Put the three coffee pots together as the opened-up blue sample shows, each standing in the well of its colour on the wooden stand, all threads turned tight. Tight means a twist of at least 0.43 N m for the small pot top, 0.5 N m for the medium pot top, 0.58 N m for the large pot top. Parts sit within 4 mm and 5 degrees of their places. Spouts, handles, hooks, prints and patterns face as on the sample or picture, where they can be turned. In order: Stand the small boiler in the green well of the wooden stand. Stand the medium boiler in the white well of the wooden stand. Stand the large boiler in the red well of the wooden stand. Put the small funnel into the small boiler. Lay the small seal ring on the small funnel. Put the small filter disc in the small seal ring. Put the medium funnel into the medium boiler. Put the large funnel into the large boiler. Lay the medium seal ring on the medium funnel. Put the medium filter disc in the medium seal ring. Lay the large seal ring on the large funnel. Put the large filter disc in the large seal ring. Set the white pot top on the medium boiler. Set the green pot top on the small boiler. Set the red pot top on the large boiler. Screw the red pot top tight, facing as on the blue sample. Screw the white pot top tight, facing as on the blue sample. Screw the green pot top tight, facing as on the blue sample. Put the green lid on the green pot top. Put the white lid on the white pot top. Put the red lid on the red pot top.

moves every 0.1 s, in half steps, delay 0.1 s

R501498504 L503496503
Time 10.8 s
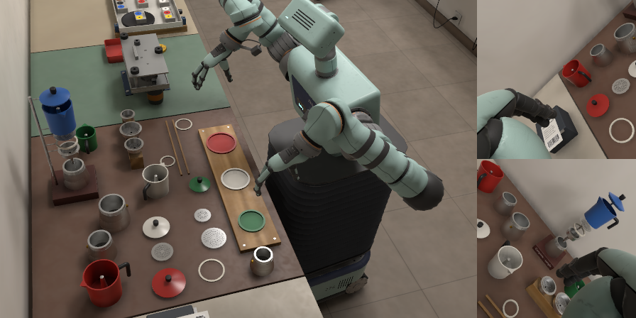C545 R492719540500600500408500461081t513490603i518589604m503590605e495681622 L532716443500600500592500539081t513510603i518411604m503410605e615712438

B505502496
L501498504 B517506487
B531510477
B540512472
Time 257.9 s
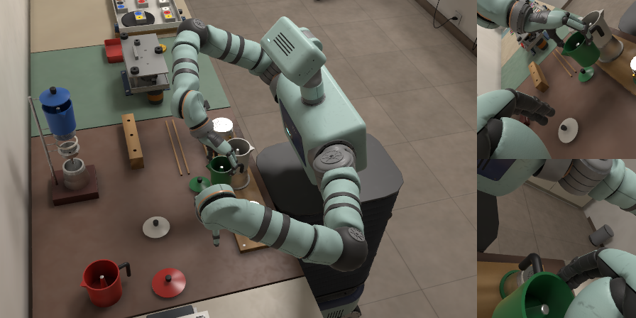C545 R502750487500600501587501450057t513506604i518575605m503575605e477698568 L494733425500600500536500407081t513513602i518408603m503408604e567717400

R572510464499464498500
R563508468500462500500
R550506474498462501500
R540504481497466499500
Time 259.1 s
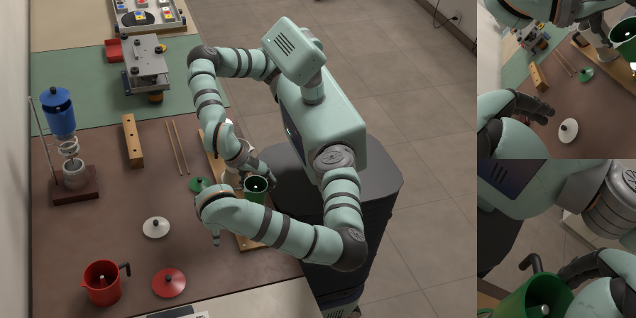C545 R523754475501600500600500494057t513506604i518575605m503575605e486703544 L494733425500600500536500407081t513513602i518408603m503408604e567717400

R498538501
R499532503
R501522504
R501512504
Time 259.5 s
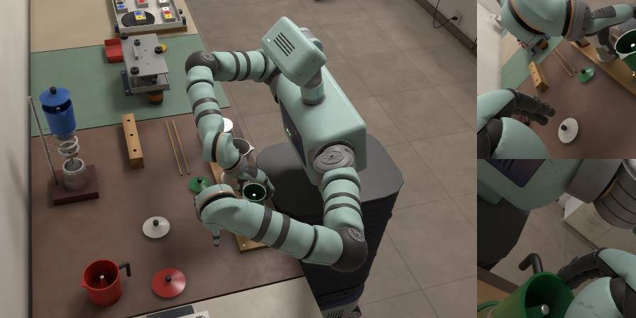C545 R522763474501600500600499494057t513506604i518575605m503575605e484708543 L494734425500600500536500407081t513513602i518408603m503408604e566717400

R501506502
R501504502
hold
R501498504
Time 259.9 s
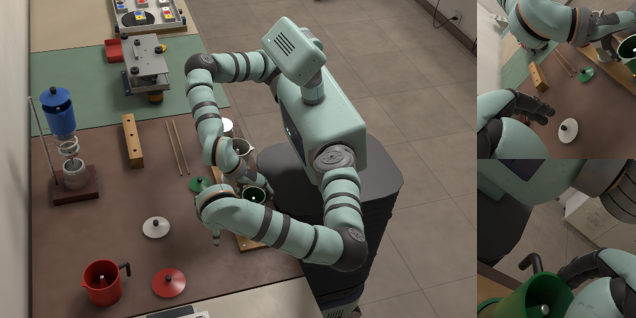C545 R522765474500600500600500493057t513506604i518575605m503575605e484709543 L494733425500600500536500407081t513513602i518408603m503408604e567717400

hold
hold
Rt501513499i499491500m501495499 L483506500500484500500t500505497i500496497m500495497
Rt499500500i500499500m500499500 L463516497500468500500t500506497i500495497m500494497
R501496502502500499500t500499500i500501500m500501500 L447522495500464500500t500505497
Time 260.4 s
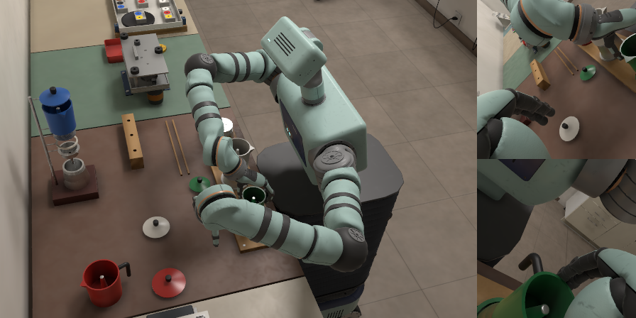C545 R522765475500600500600500493058t513505604i518576605m503575605e484709543 L492734425500600500541500409081t513514602i518408603m503407603e566718400

R501494502t500499500i500502500m500502500 L433528493500462500500m500498499
Rt500499500i500502500m500502500 L422536491500462500500
R501492504t500498500i500503500m500503500 L413538490499462503500
R501486504t500491500i500509500m500508500 L409540492499462503500
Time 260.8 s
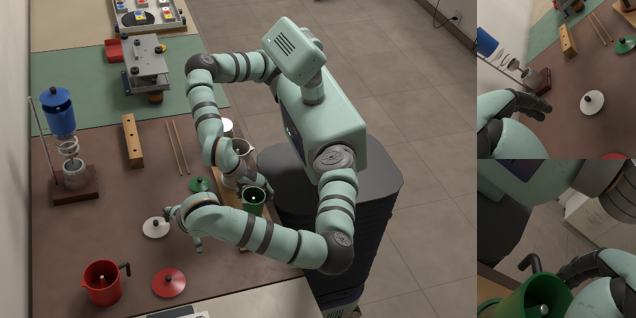C545 R522765474501600501600499493062t513503604i518578605m503577605e484709543 L478741423501600500565499424081t513519599i518403600m503402601e559722401

R503478503t500489500i500511499m500511500 L408540490499462503500
R503466503i500506499m500507500 L410542489498462501500
R500456506498502501500i500501500 L410540489498462501500
R493450515498510501500i500498501 L408540490497462503500
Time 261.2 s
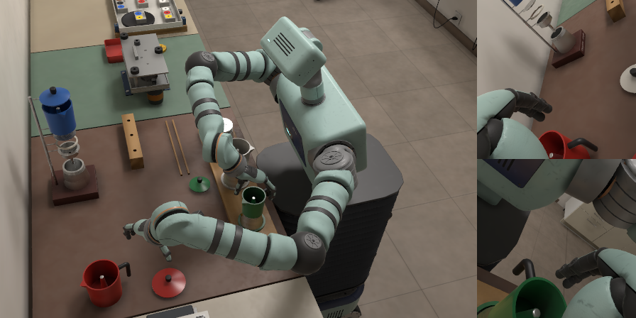C545 R522760475501600501600499493081t513492604i518588604m503587605e485706543 L457751420501600501584499445081t513519599i518403600m503402601e545727404

R484450530500518500500 L409540492499464503500
R467460553500522500500 L418536493499464503500
R453470574500522500500 L427530494497462503500
R446478583500522500500 L442524494496462501500
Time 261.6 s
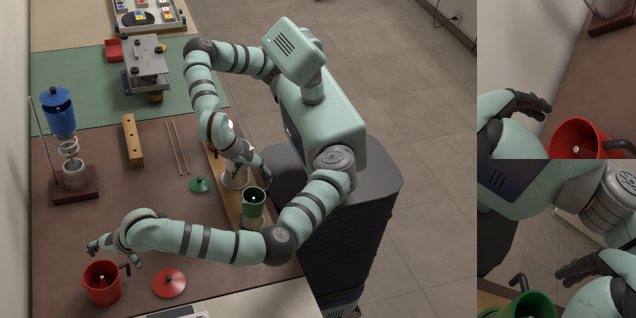C545 R518751481500600500598500482081t513492604i518587605m503587605e482700554 L437761417501600501595499470081t513519599i518403600m503402601e530731412

R443482586502522499500 L458516497498464501500
R443484586502522499500e485488600 L478508498499478503500
R442484584503522501500 L496500500499492503500
R444484583501522502500
